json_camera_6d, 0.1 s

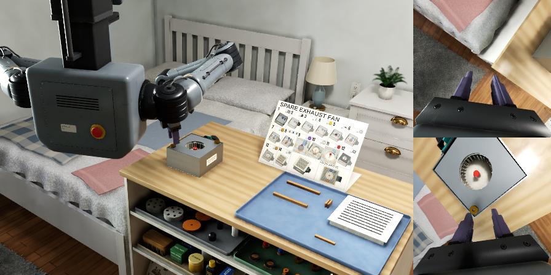R -142 3 1925, 7 78 62, 42 54 -73, 42. L -472 -18 1914, 18 81 55, 97 -5 -25, 43. Base. Camera 1004, 2 -90 -44
{"right": {"position": [-0.142, 0.003, 1.925], "rotation": [0.904, -0.314, 0.289, 0.421, 0.542, -0.728], "gripper": 0.042}, "left": {"position": [-0.472, -0.018, 1.914], "rotation": [0.174, -0.578, 0.797, 0.968, -0.047, -0.246], "gripper": 0.043}, "base": [0.000, 0.000, 0.000]}

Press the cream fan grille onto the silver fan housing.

{"right": {"position": [-0.141, 0.003, 1.921], "rotation": [0.840, -0.383, 0.386, 0.541, 0.529, -0.653], "gripper": 0.042}, "left": {"position": [-0.448, -0.019, 1.918], "rotation": [0.170, -0.597, 0.784, 0.964, -0.064, -0.257], "gripper": 0.043}, "base": [0.000, 0.000, 0.000]}
